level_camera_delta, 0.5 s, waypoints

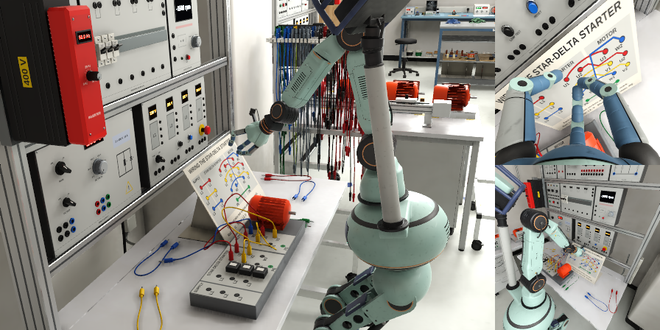R -50 608 1757, -64 64 43, 75 64 17, 19, tips 0 -34 147, 7 4 147, -9 5 147. Base. Camera 881, -1 36 93, 100 3 0

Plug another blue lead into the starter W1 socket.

R616621601466523458499t500500500i500500500m500500500
